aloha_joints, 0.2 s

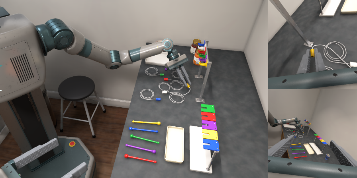R joints 55 23 -27 91 -66 75 -57, 628 -6 404, -12 98 -14, 97 15 19, 128. L joints -11 42 60 80 -108 79 -70, 412 811 71, 76 -3 -65, -24 -94 -24, 14. Torso joints 731. Camera 999 -80 941, -58 47 -67, 63 77 0
[-0.199, 0.741, 1.043, 1.400, -1.892, 1.375, -1.216, 0.11, 0.966, 0.399, -0.473, 1.586, -1.146, 1.315, -0.987, 1.00, 0.731]

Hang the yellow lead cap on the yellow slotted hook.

[-0.265, 0.747, 1.060, 1.545, -1.913, 1.355, -1.371, 0.00, 0.967, 0.399, -0.473, 1.586, -1.146, 1.314, -0.986, 1.00, 0.731]
